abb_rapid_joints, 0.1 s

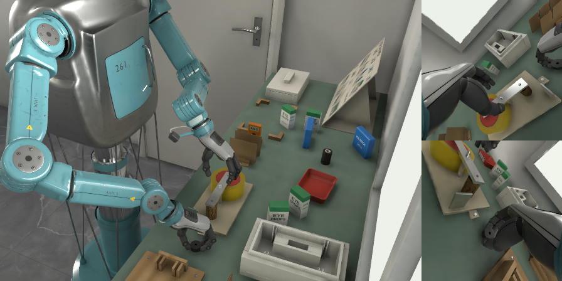R joints 38 52 -71 92 40 -30 23, 447 -250 18, 0 0 -100, 87 49 0, 23, tips 16 28 124, 24 66 125, 6 66 125. L joints 41 -2 -68 87 1 -89 67, 439 -71 120, 0 0 -100, -100 1 0, 50, tips 15 -14 124, 21 -79 125, 4 -79 125. Torso joints 426. Base. Camera 759 -917 846, -32 77 -56, 92 39 2
T_ROB_R: MoveAbsJ [37.7,52.1,-71.1,92.1,40.4,-30.4,22.7], vmax, fine, tool0;
T_ROB_R: g_MoveTo 22.5;
T_ROB_R: Set_thumb [15.6,28.4,124.1];
T_ROB_R: Set_index [23.9,66.2,124.7];
T_ROB_R: Set_middle [6.0,65.7,124.7];
T_ROB_L: MoveAbsJ [41.2,-2.0,-67.8,87.2,0.8,-89.1,67.4], vmax, fine, tool0;
T_ROB_L: g_MoveTo 49.9;
T_ROB_L: Set_thumb [15.2,-14.1,124.1];
T_ROB_L: Set_index [21.1,-78.9,125.4];
T_ROB_L: Set_middle [4.1,-79.1,125.1];
Set_torso [426.0];
Set_base [0.0,0.0,0.0];

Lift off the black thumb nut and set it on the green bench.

T_ROB_R: MoveAbsJ [37.4,52.1,-70.7,92.3,39.7,-30.8,23.5], vmax, fine, tool0;
T_ROB_R: g_MoveTo 8.8;
T_ROB_R: Set_thumb [15.6,30.4,124.1];
T_ROB_R: Set_index [23.9,65.2,124.7];
T_ROB_R: Set_middle [6.0,64.7,124.7];
T_ROB_L: MoveAbsJ [40.2,-2.1,-68.3,84.7,-0.1,-86.4,67.9], vmax, fine, tool0;
T_ROB_L: g_MoveTo 40.6;
T_ROB_L: Set_thumb [15.2,-19.1,124.1];
T_ROB_L: Set_index [21.1,-73.9,125.4];
T_ROB_L: Set_middle [4.1,-74.1,125.1];
Set_base [0.1,0.1,0.0];
